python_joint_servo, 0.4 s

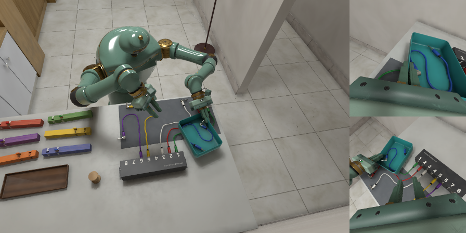R joints 148 27 -72 73 133 -111 53, 702 -109 233, 48 35 -81, 58 -81 -1, 25. L joints 125 37 -78 101 71 -85 86, 786 143 78, 86 -10 -50, -11 -99 1, 3. Torso joints 12. Camera 1132 -347 970, -43 33 -84, 54 84 6
right.servo_j([2.590, 0.467, -1.248, 1.276, 2.317, -1.935, 0.928])
right.gripper.move(0.025)
left.servo_j([2.188, 0.640, -1.360, 1.764, 1.231, -1.492, 1.506])
left.gripper.move(0.003)
torso.move(0.012)

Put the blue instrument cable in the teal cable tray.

right.servo_j([2.588, 0.468, -1.248, 1.275, 2.317, -1.935, 0.926])
left.servo_j([2.163, 0.458, -1.355, 1.328, 1.176, -1.210, 1.171])
left.gripper.move(0.000)
